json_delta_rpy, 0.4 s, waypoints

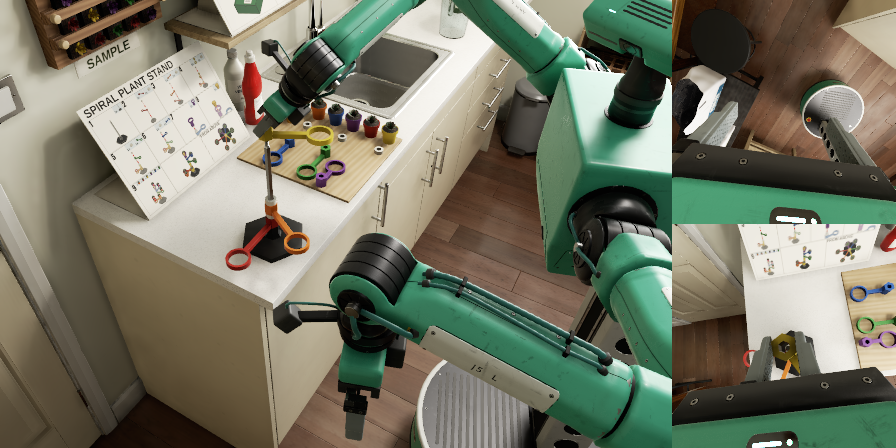R 716 -4 324, 56 -19 -81, -31 -95 0, 27. L 436 547 334, 0 0 -100, 0 -100 0, 110. Base. Camera 415 933 979, 11 -72 -69, -98 -18 3

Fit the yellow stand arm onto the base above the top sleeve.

{"right": {"position": {"x": -0.1, "y": -0.4, "z": -105.8}, "grip": 0.16}, "left": {"position": {"x": -0.2, "y": -0.6, "z": 0.3}, "rotation": {"roll": 0.1, "pitch": -0.1, "yaw": 0.0}}, "base": {"forward": 0.0, "left": -0.1, "turn_left": 0.0}}
